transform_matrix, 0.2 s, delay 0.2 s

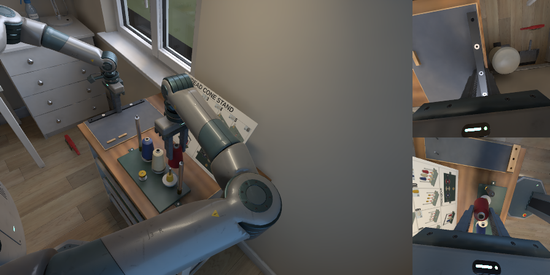R 568 -24 198, 1 0 -100, -100 -5 -1, 45. L 577 491 21, 0 0 -100, -4 100 0, 22. Base. Camera 269 -418 798, 52 46 -72, 75 -64 13
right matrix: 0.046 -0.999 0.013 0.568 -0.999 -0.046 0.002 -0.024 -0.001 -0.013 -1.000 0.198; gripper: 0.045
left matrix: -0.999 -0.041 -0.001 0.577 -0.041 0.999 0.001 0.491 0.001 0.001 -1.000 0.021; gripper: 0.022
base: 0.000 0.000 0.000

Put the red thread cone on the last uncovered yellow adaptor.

right matrix: 0.046 -0.999 0.004 0.548 -0.999 -0.046 0.003 -0.020 -0.003 -0.004 -1.000 0.189; gripper: 0.035
left matrix: -0.999 -0.041 0.001 0.577 -0.041 0.999 0.001 0.491 -0.001 0.001 -1.000 0.022; gripper: 0.000
